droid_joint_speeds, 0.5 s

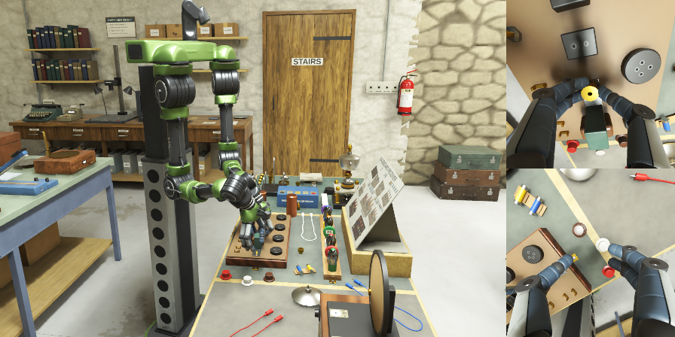R joints 26 -7 116 41 -103 87, 432 -310 146, 17 -7 -98, -26 -96 2, 51, tips 0 -35 146, 12 33 146, -12 33 146. L joints -55 -1 95 -32 -71 -124, 370 -91 64, -1 0 -100, 100 -5 -1, 13, tips 0 17 143, 12 -11 145, -12 -15 146. Torso joints 729. Base. Camera 882 -1483 801, -35 89 -29, 93 36 -1

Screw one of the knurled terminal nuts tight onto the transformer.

[0.00, 0.00, 0.00, 0.00, 0.00, 0.00, 0.59, 0.000, 0.000, 0.000, 0.000, 0.000, 0.000, 0.000, 0.000, 0.000, 0.13, -0.07, 0.07, 0.56, 0.31, -0.97, 1.00, 0.000, 0.000, 0.000, 0.000, -0.002, 0.001, 0.000, 0.000, 0.000, 0.000, 0.001, 0.000, 0.000]
